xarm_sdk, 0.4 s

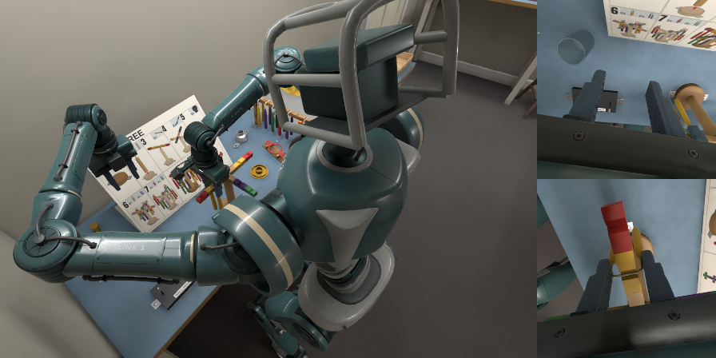R 362 107 171, 1 1 -100, 99 14 1, 33. L 500 286 256, 0 -1 -100, 1 -100 1, 46. Base. Camera -150 354 851, 47 -44 -76, -70 -71 -3
right.set_servo_cartesian([362.4, 107.2, 171.4, 179.5, -0.5, 98.0])
right.set_gripper_position(259)
left.set_servo_cartesian([499.7, 285.5, 255.8, 179.7, 0.0, 0.7])
left.set_gripper_position(354)
base.move(0.0, 0.0, 0.0)

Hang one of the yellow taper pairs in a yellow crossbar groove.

right.set_servo_cartesian([362.5, 106.0, 170.2, 179.5, -0.5, 98.0])
right.set_gripper_position(390)
left.set_servo_cartesian([500.1, 285.3, 255.6, 179.7, 0.0, 0.7])
base.move(0.0, -0.3, 0.0)
